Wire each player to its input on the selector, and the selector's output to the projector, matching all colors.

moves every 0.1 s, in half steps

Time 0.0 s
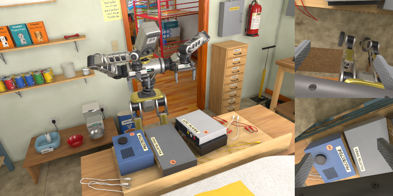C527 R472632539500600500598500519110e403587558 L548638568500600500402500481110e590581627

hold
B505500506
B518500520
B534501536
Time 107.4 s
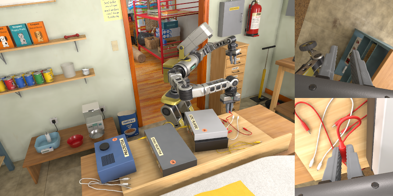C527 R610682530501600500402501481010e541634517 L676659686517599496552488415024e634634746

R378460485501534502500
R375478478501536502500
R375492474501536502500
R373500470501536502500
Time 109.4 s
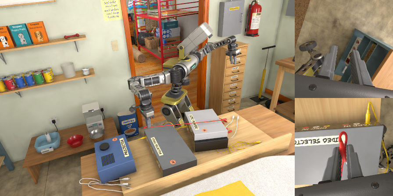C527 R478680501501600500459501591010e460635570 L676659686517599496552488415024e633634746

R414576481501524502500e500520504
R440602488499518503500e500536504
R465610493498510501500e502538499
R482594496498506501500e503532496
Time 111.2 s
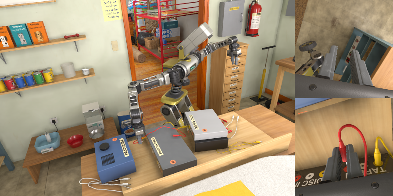C527 R464708499500600500472500596010e459644571 L677658681517599495549488413024e637634743

R516500492500496500500 L503500496500502500500 B500500490
R519498489500496500500 L502500495 B500500488
R521500488500496500500 L502500495 B500500487
R522500485500496500500 L502500495 B500500486
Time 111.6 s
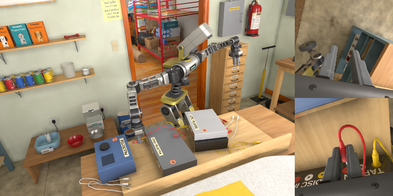C527 R463708500500600500473500596010e457644571 L679658676516599495545488411024e641634739

R523500484500494500500e506506483 L501500495500502500500 B500500485
R528500484500494500500 L501500495 B500500484
R530500484500494500500 L500500496 B500500482
R532500483500494500500 L500500496 B500500481
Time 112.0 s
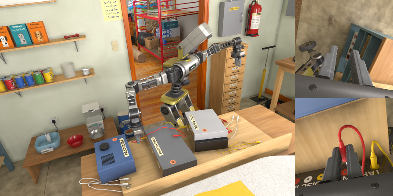C527 R462708501500600500473500596010e455644572 L680658668516599494539488409024e646634734

R535500480500494500500 L500500496 B500500481
R538500477500492500500 L502500496 B500500481
R539500476500492500500e510506472 L501500497500502500500 B500500479
R540500477500492500500 L500500497 B500500478
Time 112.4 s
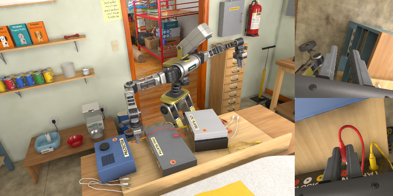C527 R461708501500600500474500597010e453644572 L681659660515599493533488406024e652634727

R539500476499492498500 L499500496 B500500478
R543500475499492498500 L502500496 B500500477
R545500473500492500500 B500500476
R545500473500492500500 L500500497 B500500476
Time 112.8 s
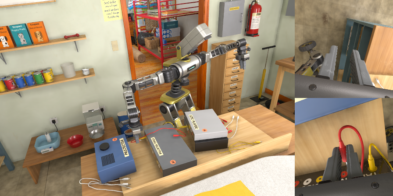C527 R460708502500600500475500597010e450644573 L682659650515599492526488404024e658634719

R546500471500490500500 B500500476
R547500472500490500500e514502464 L499500498500502500500 B500500475
R548500470500490500500 B500500475
R549500470500490500500 L501500499 B500500475
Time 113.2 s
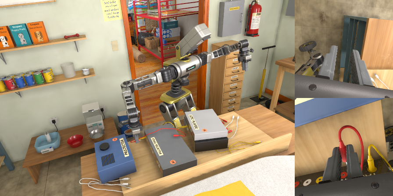C527 R460708502500600500475500597010e447643573 L682658640514599490518488402024e663634711

R550500471500490500500 L501500499 B500500475
R549500470500490500500 B500500475
R550498470500490500500 B500500475
R550498469500490500500 B500500475
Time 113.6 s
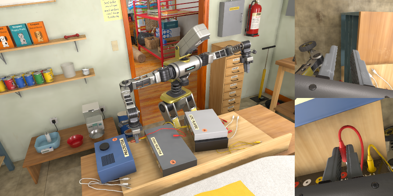C527 R460708502500600500475500597010e445641572 L682659630513599489511488401024e668634702

R551500470500490500500 B500500474
R549502470500490500500 B500500475
R550500471498490499500 B500500475
R550500468498490499500 B500500476
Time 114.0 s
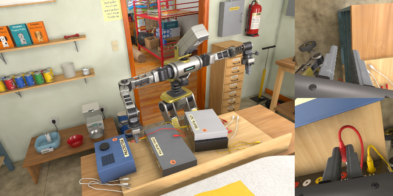C527 R460708502500600499475501597010e443639571 L680659620513599488504488401024e672634693

R550500470500490500500 L500500503 B500500476
R548500471500492500500 B500500477
R547498472500492500500 L500500503 B500500478
R546498471500490500500 L501500503500498500500 B500500478
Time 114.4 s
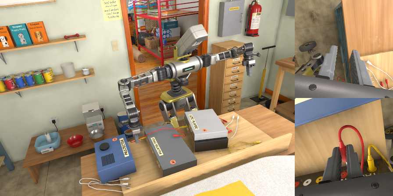C527 R460708502500600500475500597010e442638571 L678658612512599488497488401024e675634685

R545500472500490500500 B500500479
R543500473500492500500 B500500479
R543500475500492500500 L501500503 B500500480
R542500476500492500500 B500500481
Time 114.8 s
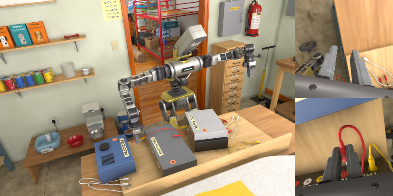C527 R460708502500600500475500597010e442637570 L676658605511599487492488401024e677634678

R539500476500492500500 L502500505 B500500483
R538500477500492500500 L502500505 B500500483
R536500479500492500500 L502500505500498500500 B500500484
R533500479500494500500e517494475 B500500485
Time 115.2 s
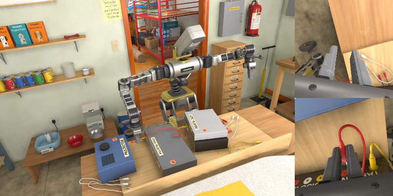C527 R461708501500600500474500596010e442636569 L674658599511599487488488402024e678634672

R532500480500494500500e518494478 L501500503 B500500487
R530500484500494500500e518490477 L502500505e499500502 B500500488
R527500484500494500500 L502500505500498500500e499508506 B500500489
R525498483498496499500 L502500505 B500500490
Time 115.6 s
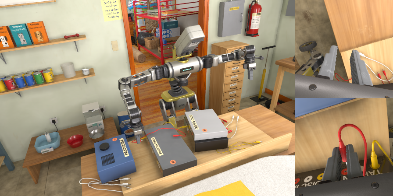C527 R462708500500600500473500596010e443635568 L673659596510599486485488402024e679634668

R522500486500496500500 L502500505 B500500491
R520500489500496500500 L502500505 B500500493
R517500490500496500500 L502500505 B500500494
R516500489500496500500 L502500505500498500500 B500500495
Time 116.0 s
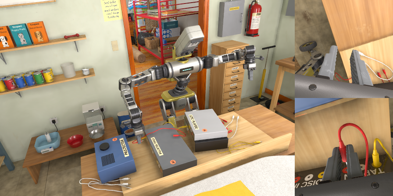C527 R464708500500600500472500596010e444635567 L672658594510599486483488402024e679634666

R512500492 L502500505
R511500494500498500500 L502500505 B500500498
R509500495 L502500505500498500500
R505500498 L502500505
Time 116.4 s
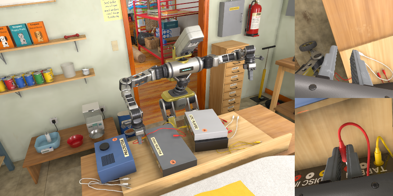C527 R465708499500600500472500596010e445634566 L673658595510599486484488402024e679634667

R505500498
L501500503
hold
hold
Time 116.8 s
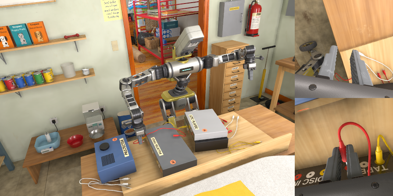C527 R465708499500600500472500596010e446634566 L673658595510599486484488402024e679634667

R490494518 L478504491501498503500
R479486539 L453512478501496507500
R462476564 L421518465504494512500
R450468583 L400522454505492515500
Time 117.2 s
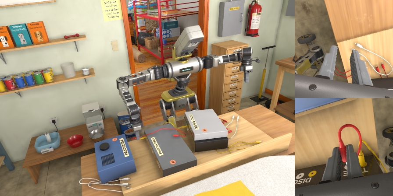C527 R460704509500600500472500596010e439635574 L661661589504599488488489401024e680634661

R440462587 L385526448504490517500
R437458578 L382526446503490519500
R454460537503498499500 L382522446503490519500e494506400
R478470491 L382520444503490519500e486504399
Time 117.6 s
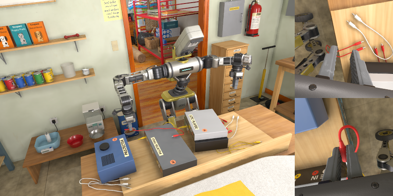C527 R449696521501600500471500596010e431637591 L636666578493599491497491400024e681636640

R511498459 L382518444503490519500
R534522449 L381518443503490519500
R543534449 L381516443502488520500
R543534449 L381516443500490520500
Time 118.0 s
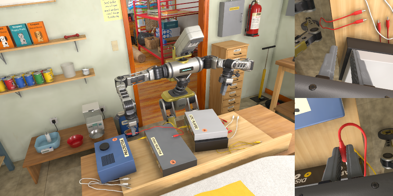C527 R454699511500600501471499596010e435635580 L613670568481598492505493400024e674639618

R546534448 L382514444500490520500
R545534449e541492443 L382514444500490520500
R538530455 L383514442499490519500
R531520463 L381514442499490519500
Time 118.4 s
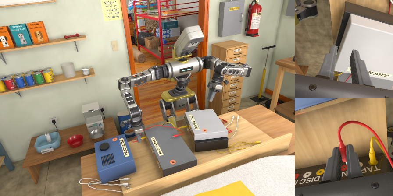C527 R464706501500600501471499596010e443634568 L588673556469595491512495401024e662642600

R517514481 L381514442499490519500
L382514440499490519500
R500500500 L384514441496490520500
L384518441496490520540
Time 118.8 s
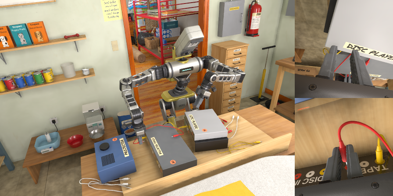C527 R466708498500600500471500596010e446635565 L559676542455589488521497402024e645646587

L386526441497490518540
L388534442497490518540
L390540443497492518525
L392546442497492518500
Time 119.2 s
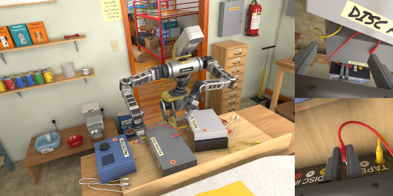C527 R466708498500600500471500596010e446635565 L535684531445582485527500404088e626651580

L396548443495490517500
L405548447494492515500
L434554461495494511500
L464558476497496507500
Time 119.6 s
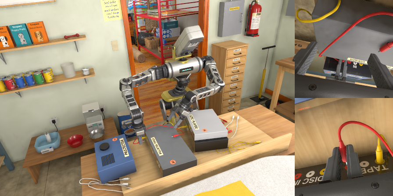C527 R466708498500600500471500596010e446635565 L517695522438576480531501405088e607657578

L488554486
L499542493
L503534497
L503526499
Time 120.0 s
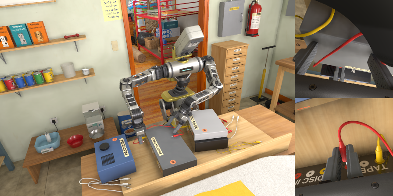C527 R466708499500600500471500596010e446635565 L516701521437575479532500405088e604661580

L503524499
hold
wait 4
R499502497
R497502497
